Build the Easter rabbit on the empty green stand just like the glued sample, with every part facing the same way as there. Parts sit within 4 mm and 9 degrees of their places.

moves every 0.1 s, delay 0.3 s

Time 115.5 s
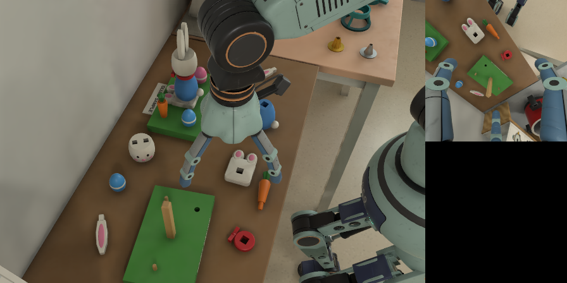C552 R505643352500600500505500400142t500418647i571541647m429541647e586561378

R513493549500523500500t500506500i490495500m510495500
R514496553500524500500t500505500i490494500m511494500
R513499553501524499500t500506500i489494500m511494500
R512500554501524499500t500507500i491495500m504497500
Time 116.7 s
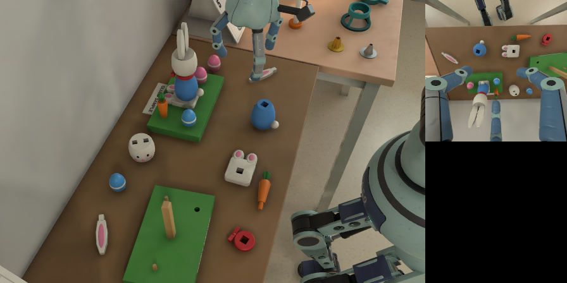C552 R516636409500600499421499438083t500445647i540523646m458524646e596559380

R484502554501524500500
R482503553501525500500
R482508552501525500500
R482515550501524500500
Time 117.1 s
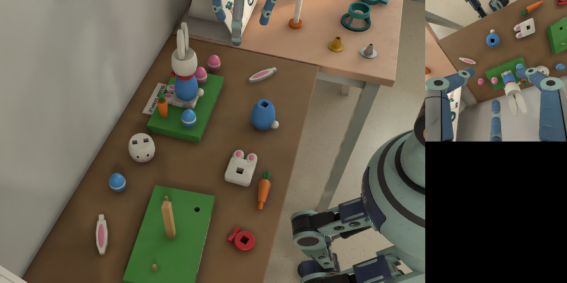C552 R512636433500600499404500471082t500450647i542524647m457524647e585561387

R484525545501524500500
R486535538501525500500
R490545526501525500500
R494551515501524500500
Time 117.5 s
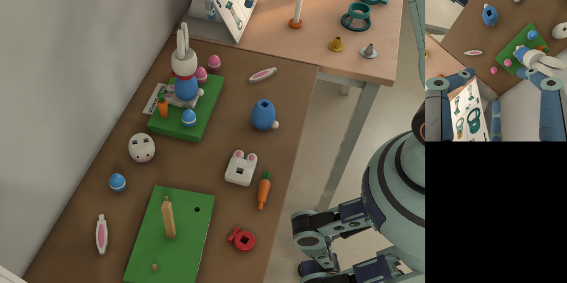C552 R505640455500600499400500508083t500450647i542525647m457525647e571569400

R497555508501525500500
R499555503501524501500
R499550500501521501500
R500542499501518500500
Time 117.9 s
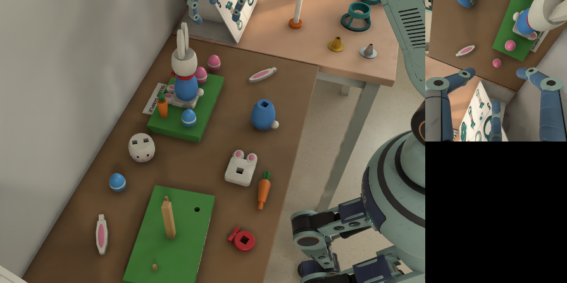C552 R501657467501600499410501543083t500450647i542525647m457525647e563576410

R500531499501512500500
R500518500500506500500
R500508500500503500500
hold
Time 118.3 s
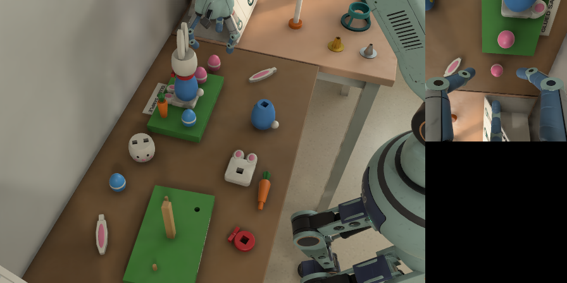C552 R500679468500600500429500570083t500450647i542525647m457525647e558581414

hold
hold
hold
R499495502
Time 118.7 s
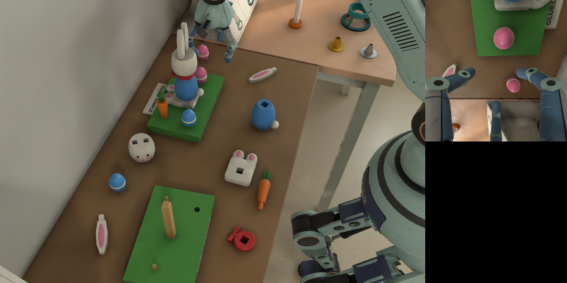C552 R500684468500600500433500574083t500450647i542525647m457525647e557583415

R497491504500502500500
R494493509500514500500
R491498513500527500500
R489502515500534500500
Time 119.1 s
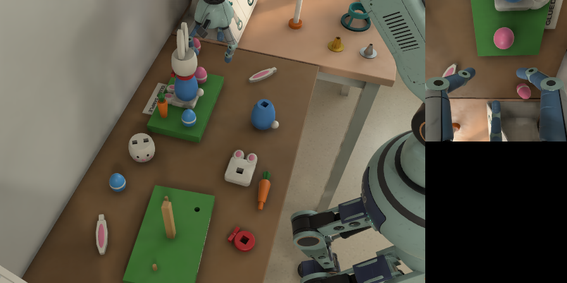C552 R500683468500600500433500574083t500450647i542525647m457525647e557583415

R488503515500537499500
R488504514500537499500
R489504514501536499500
R491503513501533500500
